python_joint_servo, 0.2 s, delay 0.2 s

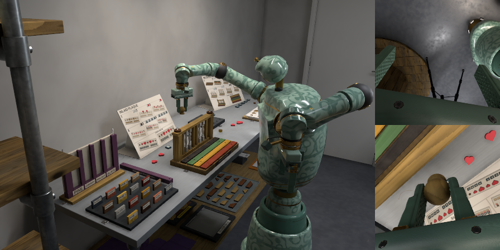R joints 126 27 -105 77 -106 115 -112, 561 -171 282, 1 -1 -100, 85 52 0, 31. L joints 53 147 -56 117 152 -92 5, 176 563 275, 0 1 -100, 0 -100 -1, 110. Torso joints 282. Base. Camera 484 1562 839, 2 -94 -35, -100 -3 0
right.servo_j([2.197, 0.479, -1.827, 1.342, -1.848, 2.002, -1.962])
right.gripper.move(0.031)
left.servo_j([0.933, 2.564, -0.979, 2.047, 2.657, -1.599, 0.091])
left.gripper.move(0.110)
torso.move(0.282)
base.move(0.000, 0.000, 0.000)

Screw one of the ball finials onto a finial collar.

right.servo_j([2.214, 0.181, -1.847, 1.047, -1.778, 2.037, -2.550])
right.gripper.move(0.024)
left.servo_j([0.933, 2.564, -0.979, 2.046, 2.658, -1.600, 0.091])
